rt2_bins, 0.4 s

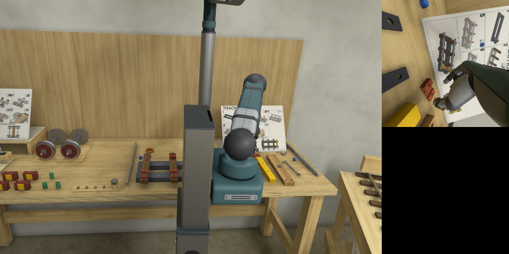R 305 618 54, 55 17 -82, -29 96 0, 28, tips 15 17 124, 15 77 125, 7 43 74. Base. Camera -156 -879 781, 4 93 -37, 100 -3 4

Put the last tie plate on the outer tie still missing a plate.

0 125 127 120 127 128 129 181 128 128 128 128 128 128 128 128 128 128 128 128
